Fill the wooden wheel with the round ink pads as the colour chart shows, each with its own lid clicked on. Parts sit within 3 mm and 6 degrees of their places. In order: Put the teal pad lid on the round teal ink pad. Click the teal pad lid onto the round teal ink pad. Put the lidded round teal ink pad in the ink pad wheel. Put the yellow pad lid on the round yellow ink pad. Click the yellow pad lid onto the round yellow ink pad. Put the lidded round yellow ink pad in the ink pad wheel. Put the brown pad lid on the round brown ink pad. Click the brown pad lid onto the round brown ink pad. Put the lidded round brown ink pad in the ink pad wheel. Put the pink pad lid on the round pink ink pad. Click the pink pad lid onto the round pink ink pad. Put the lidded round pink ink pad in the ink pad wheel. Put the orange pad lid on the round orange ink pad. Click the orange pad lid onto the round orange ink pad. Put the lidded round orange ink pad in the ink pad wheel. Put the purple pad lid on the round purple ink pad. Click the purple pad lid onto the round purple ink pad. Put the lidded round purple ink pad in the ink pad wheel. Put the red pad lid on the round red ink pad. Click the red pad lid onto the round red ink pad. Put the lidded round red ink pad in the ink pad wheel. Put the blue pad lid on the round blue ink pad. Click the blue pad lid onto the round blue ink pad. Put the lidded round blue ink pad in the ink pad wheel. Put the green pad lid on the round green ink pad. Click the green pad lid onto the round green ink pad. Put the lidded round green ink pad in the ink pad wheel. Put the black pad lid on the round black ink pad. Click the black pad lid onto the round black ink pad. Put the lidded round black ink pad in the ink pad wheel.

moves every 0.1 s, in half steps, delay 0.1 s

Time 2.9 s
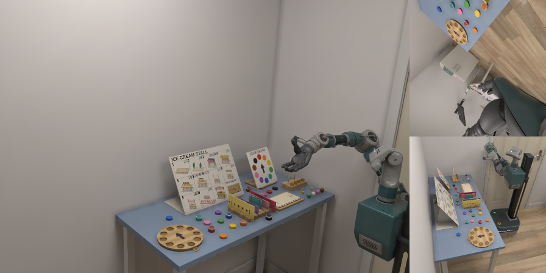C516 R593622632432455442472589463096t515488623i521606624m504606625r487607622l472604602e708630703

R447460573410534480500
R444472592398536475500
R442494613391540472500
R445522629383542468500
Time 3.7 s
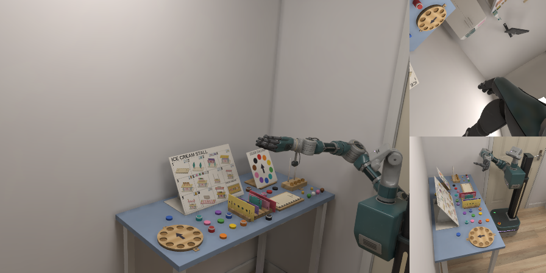C516 R572628680415492552448491415096t515488623i521606624m504606625r487607622l472604602e697650713

R504644579391546453500
R518648557401546454500e478558513
R529642534411544454500e480558512
R537630518419540456500e482552509
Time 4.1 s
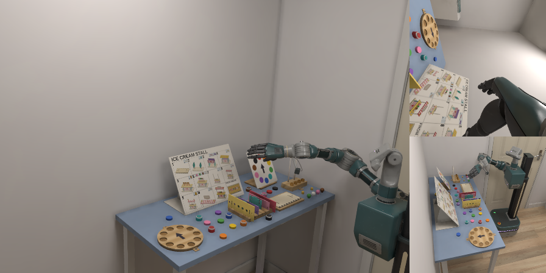C516 R574660696443560556418462457096t515488623i521606624m504606625r487607622l472604602e693662716

R540610505432536459500e489542507
R541592495445530462500e489538504
R535570490459524468500e490532502
R527550489470516477500
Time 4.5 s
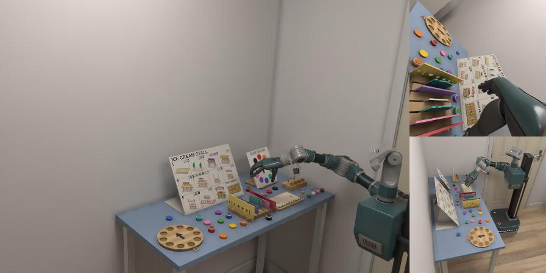C516 R584683696475592530403476493096t515488623i521606624m504606625r487607622l472604602e691669718

R520530491482510485500
R511514493491506492500
hold
hold
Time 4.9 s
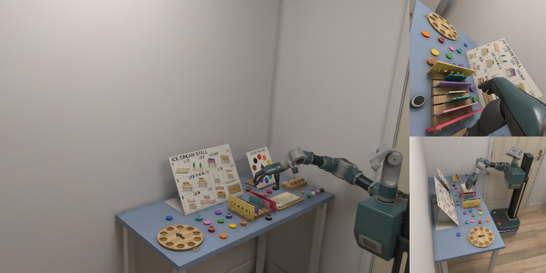C516 R588689695486597519401485503096t515488623i521606624m504606625r487607622l472604602e691671718

hold
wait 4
R501498496
R501492496
R500480497e498484499
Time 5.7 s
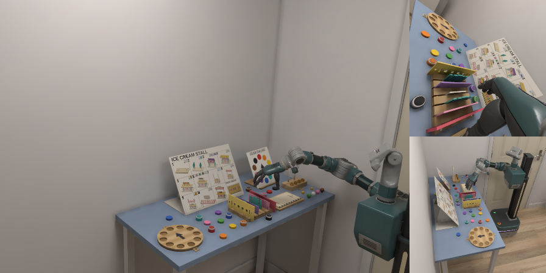C516 R588689694486597519401485503096t515488623i521606624m504606625r487607622l472604602e691671718

R500468497e498470499
R500456497e498460499
R500452497e497458497
R500454500e498460499
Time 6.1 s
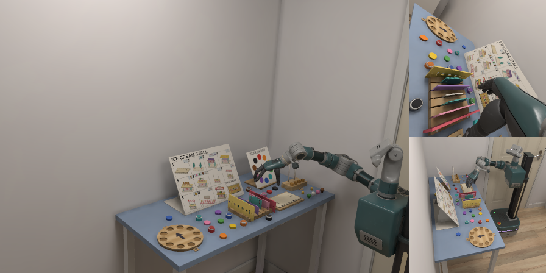C516 R587680694486597519401485503096t515488623i521606624m504606625r487607622l472604602e691663717

R501462498e497466500
R501460498e499462502
R500456497e498456499
R500460497e498460499
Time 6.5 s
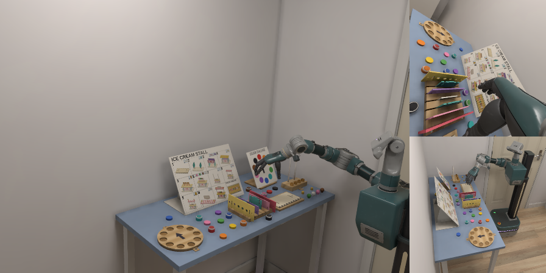C516 R587673695486597519401485503096t515488623i521606624m504606625r487607622l472604602e691657717

R500464497e498466499
R500466497e499468502
R500458497e498460499
R501462498e500462500
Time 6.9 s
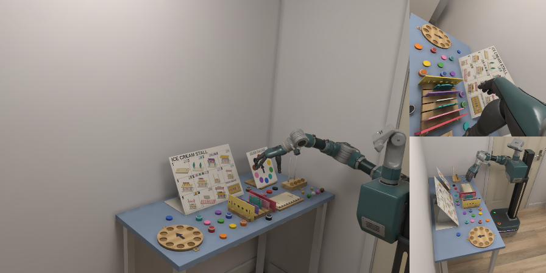C516 R587664694486597519401485503096t515488623i521606624m504606625r487607622l472604602e691647717

R501466498e500466500
R500468497e499470502
R500460497e497462500
R500454497e497456500
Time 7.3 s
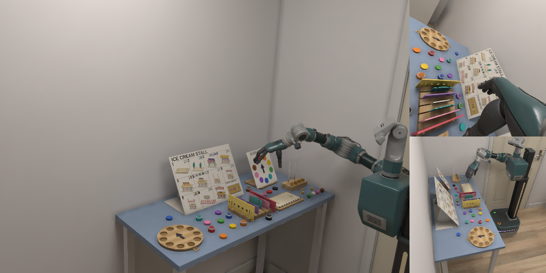C516 R587657695486597519401485503096t515488623i521606624m504606625r487607622l472604602e691640717

R500450497e498454499
R500456497e498458499
R500460497e500462500
R501466498e499464502
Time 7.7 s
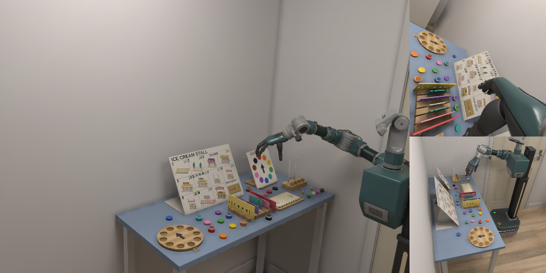C516 R587648695486597519401485503096t515488623i521606624m504606625r487607622l472604602e691631717

R501472498e500468503
R501484496
hold
hold
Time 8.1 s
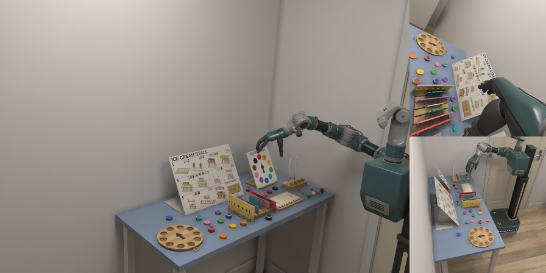C516 R587644695486597519401485503096t515488623i521606624m504606625r487607622l472604602e691626718

R500498497
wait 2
B501503500
B503509499
B507519498
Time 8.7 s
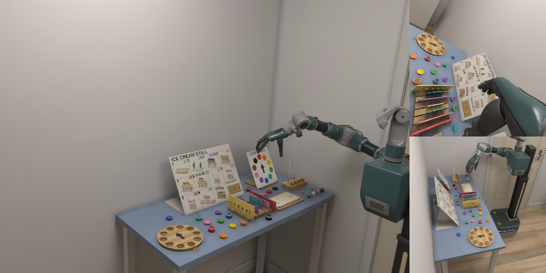C516 R587644695486597519401485503096t515488623i521606624m504606625r487607622l472604602e690626717

B511529498
B515539497
B518547497
B521554495
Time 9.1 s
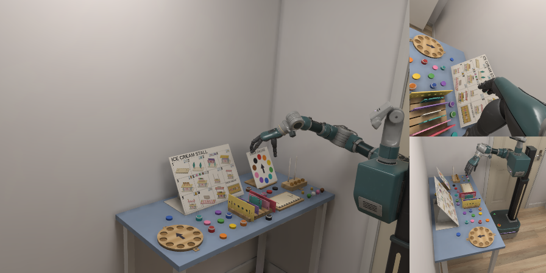C516 R575644692486597519401485503096t515488623i521606624m504606625r487607622l472604602e675626713

B523559495
B524563495
B525566495
B526568495
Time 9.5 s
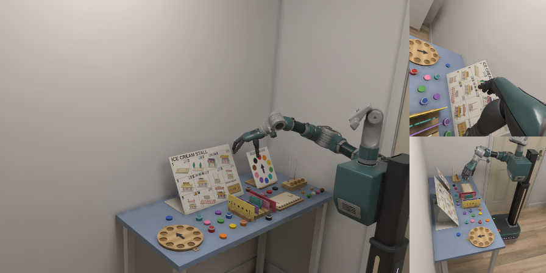C516 R554644688486597520401485505096t515488623i521606624m504606625r487607622l472604602e658626708

B526568494
B525566494
B524563494
B523560495
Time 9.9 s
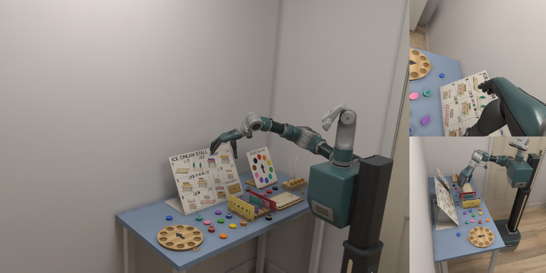C516 R526644682487597520401485506096t515488623i521606624m504606625r487607622l472604602e631626702

B520554496
B518547496
B515539497
B512531497
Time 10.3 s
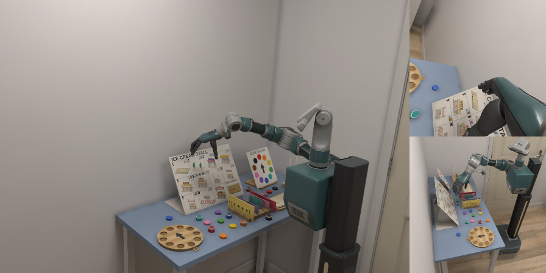C516 R502644677487597520401485508096t515488623i521606624m504606625r487607622l472604602e605626695

B508522498
B504512499
hold
hold
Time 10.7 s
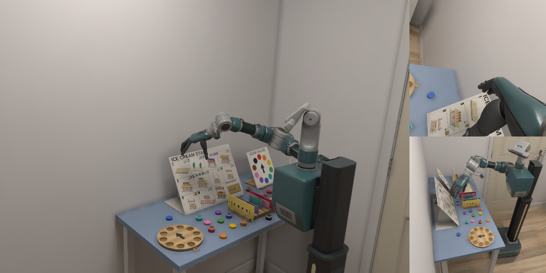C516 R494644676487597520401485508096t515488623i521606624m504606625r487607622l472604602e599626694

hold
hold
hold
hold
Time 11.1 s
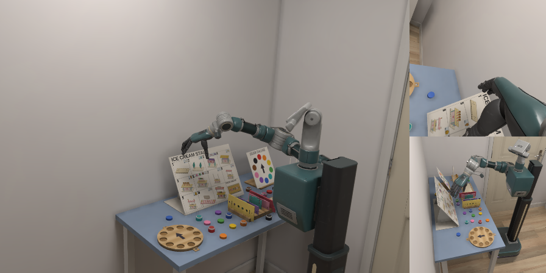C516 R495644677487597520401485508096t515488623i521606624m504606625r487607622l472604602e599626694

hold
hold
hold
Rm500499500
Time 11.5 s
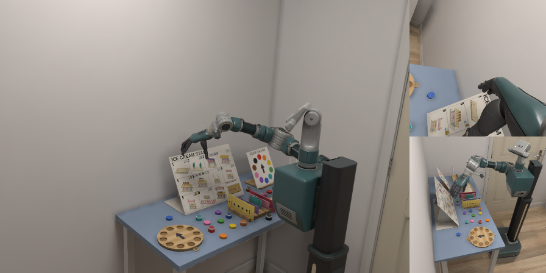C516 R494644676487597520401485508096t515488623i521606624m504606625r487607622l472604602e599626694

Ri498500500m500485500r500492501l500499501
Ri496500500m500453485r500462496l502480507
Ri495500500m501445465r502437471l505448498
Rm502459453r502447450l507438471
Ri498500500m502483465r502475452l505460452
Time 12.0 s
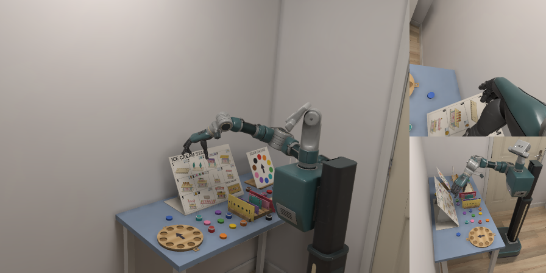C516 R494644676487597520401485508076t515488623i517605624m505553600r488552605l475565607e599626694

Rr501496473l502487464
Rm501499495l500500483
hold
R504504501t500505501i500495501m500500499r500500499l500501497
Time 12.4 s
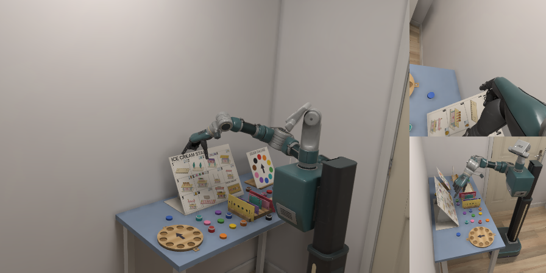C516 R494644676487597520401485508072t515488623i515605624m506544575r490540567l478538562e599626694

R513512506500496500500t500511501i500489501
R527522517498492499500t500512501i500488501
R539532528497490497500t500511499i500487495
R555544538497488497500t500510494i500487487l501500500
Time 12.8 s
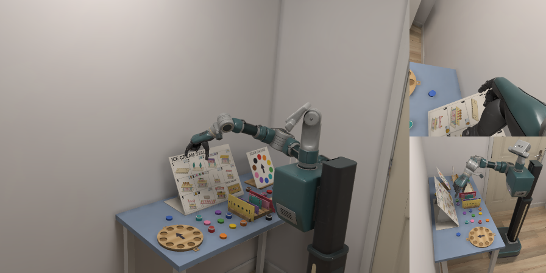C516 R498647679487597519401486505054t515499624i516593625m506544574r490540566l478539560e604630697

R567556545495484496500t500512486i500487483
R574562551495482496500t501511484i501491488
R574564554494480495500t500507490i500497495
R574564554494480495500t500505494i500498499e583548519
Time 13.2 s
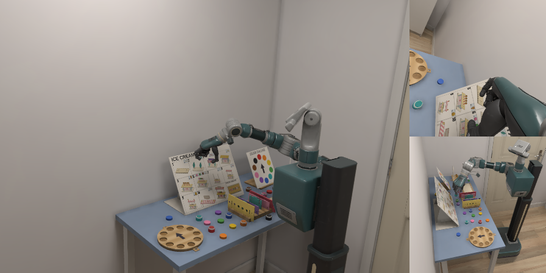C516 R511659689487598515401488494031t516514610i516577608m506544574r490540566l479539560e620641704

R573566553494480495500t499503498i500499499r500500499l500500499e585544514
R574564551495480496500t500500499i500499500
R574562551495480496500t500501500
R576564553497482495500
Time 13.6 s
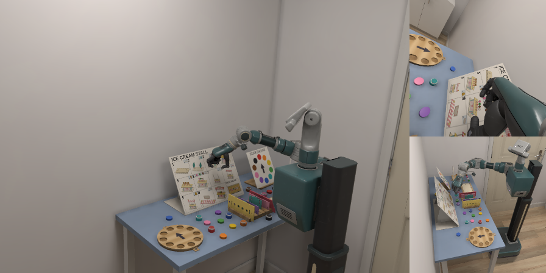C516 R527672700488599510402490480027t516517607i516576608m506544574r490540566l479539559e637650706

R574564554497482495500r500500501
R573564553495480493500l500500501
R573564553495480493500
R573564553497480495500
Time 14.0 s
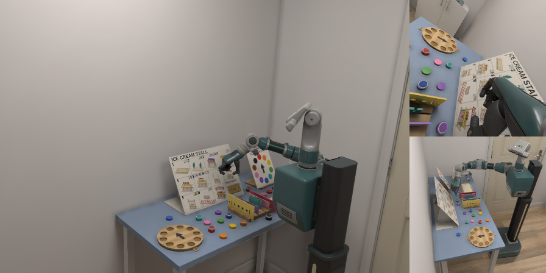C516 R542685712490599505406492468026t516518607i516576608m506544574r490540566l479539560e648657704

R573564553497480495500
R573564553497480495500e530516492
R571564552497480495500
R571564552499482494500
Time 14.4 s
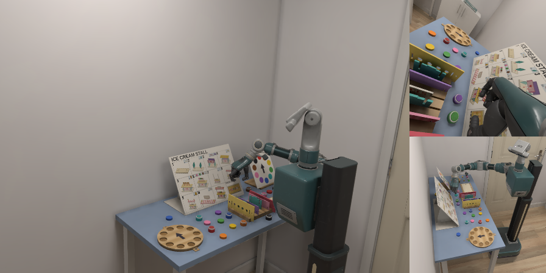C516 R557699723494600501411495455026t516518607i516576608m506544574r490540566l478539560e655662703

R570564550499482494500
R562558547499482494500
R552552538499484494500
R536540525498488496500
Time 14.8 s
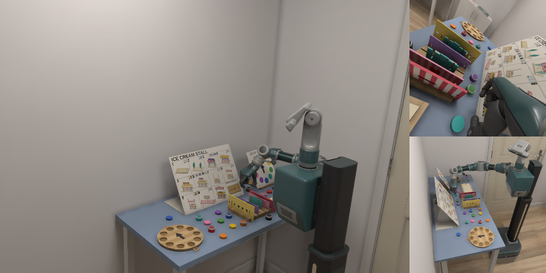C516 R570710733496600500416497446026t516518607i516576608m506544574r490540566l478539560e657665702

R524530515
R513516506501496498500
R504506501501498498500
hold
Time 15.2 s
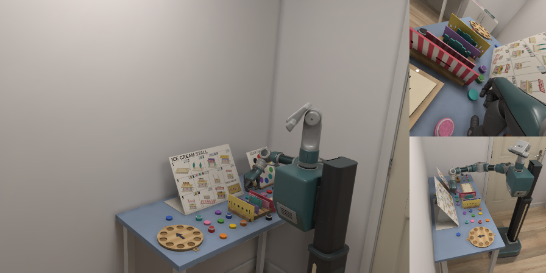C516 R576717737498600499420498441026t516518607i516576608m506544574r490540566l478539560e655667701

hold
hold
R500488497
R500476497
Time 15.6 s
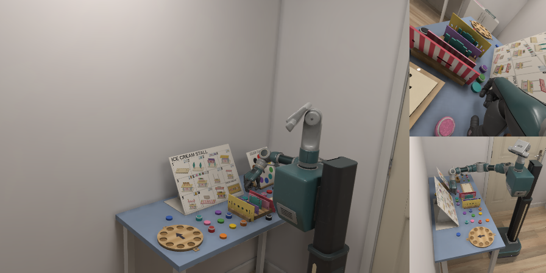C516 R576717737499600499420498441026t516518607i516576608m506544574r490540566l478539560e655666701

R500462497
R500456497e501478506
R500460497
R500470497
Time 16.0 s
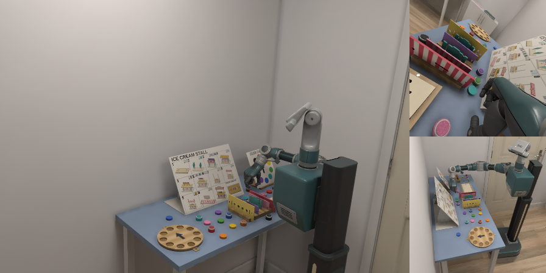C516 R576709737499600499420498441026t516518607i516576608m506544574r490540566l478539560e656663702

R500486497
hold
R500498497
hold
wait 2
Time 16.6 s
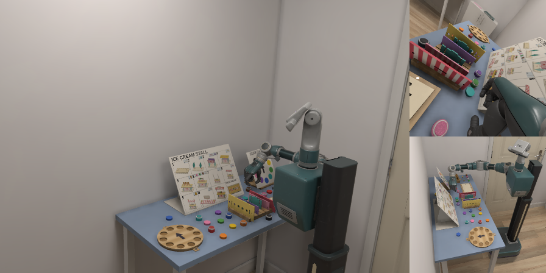C516 R576707737499600499420498441026t516518607i516576608m506544574r490540566l478539560e656662702

Rt501499501i500501502
Rt502495508i499507510
Rt503486515i498518516
Rt498477515i499524513
Rt497477508
Rt500485501i501507500
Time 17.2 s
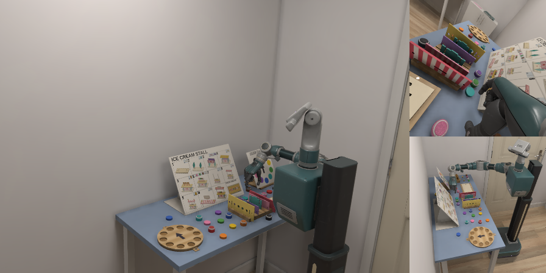C516 R576707737499600499420498441050t518504622i514595624m506544574r490540566l478539560e656662702

Rt499492499i501504499
hold
hold
hold
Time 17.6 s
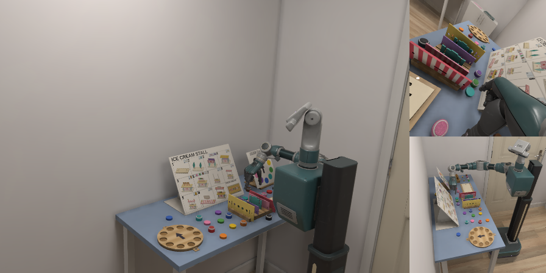C516 R576708737499600499420498441071t515488623i515605624m506544574r490540566l478539560e656662702

R497498495500496500500t500510502i500494502
R494500492500490500500t500516502i500489502
R488500490500484500500t500515501i500488501
R485500487500480500500t500510500i500489500
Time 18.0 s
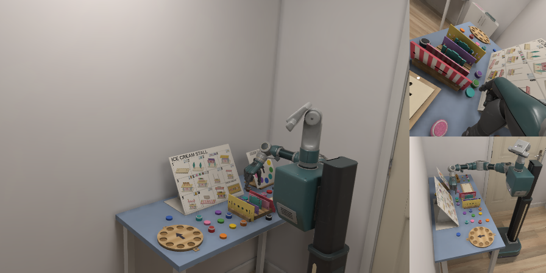C516 R575708737499600499422498437055t515500625i515596626m506544574r490540566l478539560e654662703

R478500482500474500500t500509499i500491499
R477502481501470498500t500512500i500489500
R474502478501466498500t500512500i500488500
R475500480500466500500t500502500i500497500l500500499
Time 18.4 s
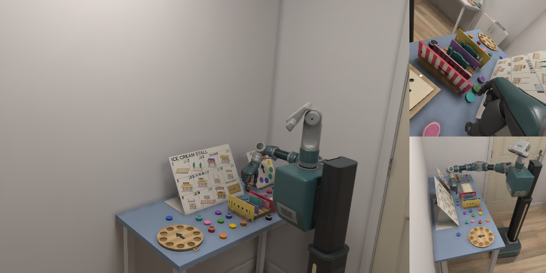C516 R571708734499600499433498426039t515510624i515585625m506544574r490540566l478539560e648662703

R475502480500466500500t500506499i500494499m500500498r500500498l500500498
R475506480500466500500t500501500i500496500m500499500r500500499l501500500
R477510481500466500500t500503500m500500501
R480512483500468500500t500503500i500495500m500500501l501500500
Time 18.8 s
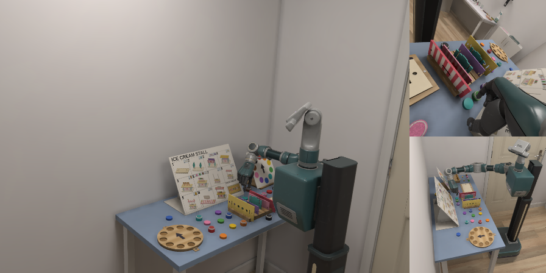C516 R566709730499600498453498412027t515518624i515576625m506544573r490540565l478539559e638662704

R485514487502472501500t500501500i499500500r500500501l500499500
R491514489502478501500i500501500
R497512495500484500500t500499500i500502500
R498508496500490500500
